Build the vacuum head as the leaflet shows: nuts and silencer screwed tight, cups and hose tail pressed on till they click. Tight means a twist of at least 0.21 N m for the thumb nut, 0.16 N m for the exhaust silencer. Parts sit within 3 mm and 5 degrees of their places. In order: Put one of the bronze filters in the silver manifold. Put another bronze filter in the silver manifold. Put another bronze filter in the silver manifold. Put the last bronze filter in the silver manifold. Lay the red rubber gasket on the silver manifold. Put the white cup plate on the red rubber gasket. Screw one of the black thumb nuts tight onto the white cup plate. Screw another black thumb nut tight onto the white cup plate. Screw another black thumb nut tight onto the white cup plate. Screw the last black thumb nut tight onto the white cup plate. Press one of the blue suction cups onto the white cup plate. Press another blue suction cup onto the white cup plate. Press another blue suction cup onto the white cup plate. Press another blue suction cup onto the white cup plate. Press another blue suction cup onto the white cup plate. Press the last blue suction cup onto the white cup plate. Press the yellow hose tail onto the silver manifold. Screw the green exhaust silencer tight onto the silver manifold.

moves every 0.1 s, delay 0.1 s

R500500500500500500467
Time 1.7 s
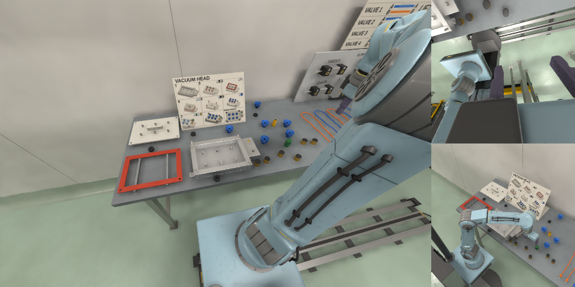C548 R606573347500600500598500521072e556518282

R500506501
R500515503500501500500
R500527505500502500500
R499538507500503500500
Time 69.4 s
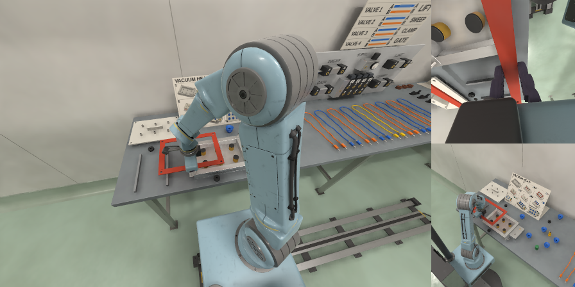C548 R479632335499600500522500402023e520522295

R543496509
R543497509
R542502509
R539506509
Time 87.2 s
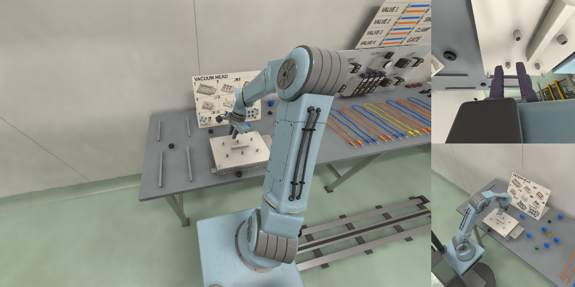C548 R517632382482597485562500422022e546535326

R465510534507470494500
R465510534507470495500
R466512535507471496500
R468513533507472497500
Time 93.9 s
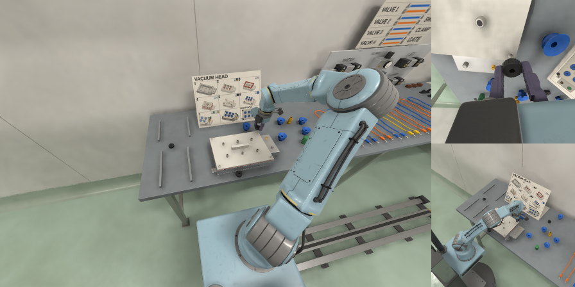C548 R562634391500600500447500585029e584544323

R500509500
R500507500
R500506500
R500506500
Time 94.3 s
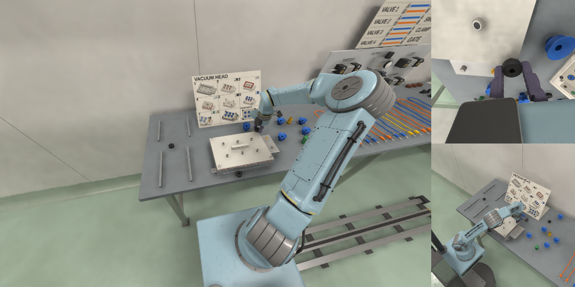C548 R562638390500600500448500585029e584546324

R500505500
R500503500
hold
hold
R498502499500512500500
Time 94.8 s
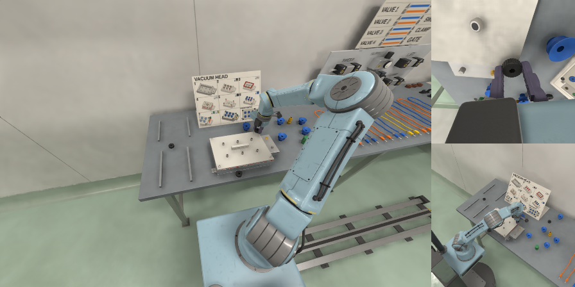C548 R562639391500600500448500585029e585546325

R497501498500525500500
R495501498500537500500
R494501499500546500500
R494501500500550500500e486494502
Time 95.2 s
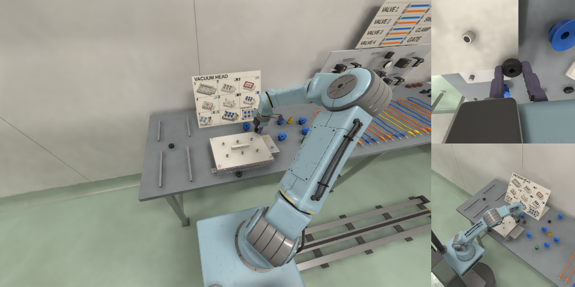C548 R560639390500600500487500599029e579543325

R493501501500553500500
R494501502500553500500
R494501503500553500500
R495501505499553500500
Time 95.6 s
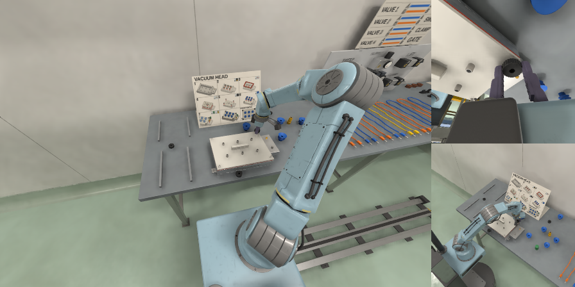C548 R558639390500600500563500578029e571541326

R496501505499553500500
R497502506500553500500e486499505
R499502506500553501500
R500502506500553501500
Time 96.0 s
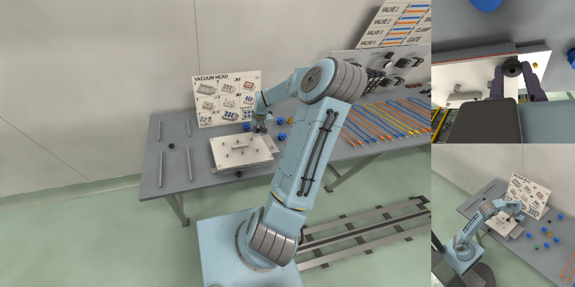C548 R556639393500600500600500508029e564540328

R501502506500552500500
R502502506500552501500
R504502505500553501500
R505502504500553501500
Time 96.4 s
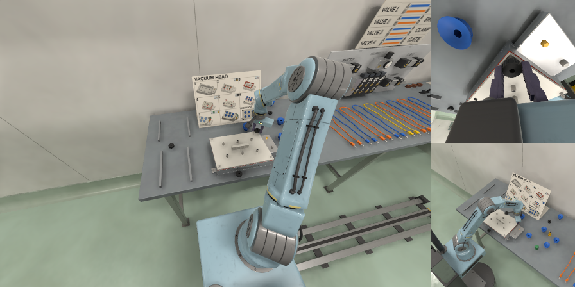C548 R557639396500600500575500434029e557539330

R505502503500553501500
R506502502500553501500e490501504
R506502501500553501500e490501503
R506502499500553501500e488501503
